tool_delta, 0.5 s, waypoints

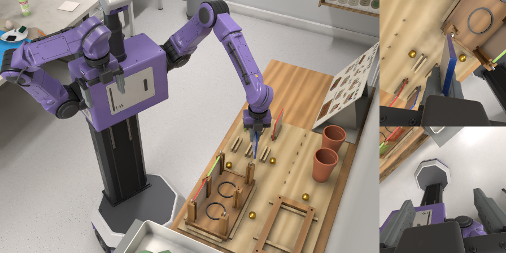R -258 853 960, 0 100 0, -81 0 -58, 94. L 223 1207 1119, 1 100 1, -100 1 -1, 11. Base. Camera 1454, -1 72 70, 100 1 0

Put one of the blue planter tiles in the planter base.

R499500500 L640602485499501429489 B500500500
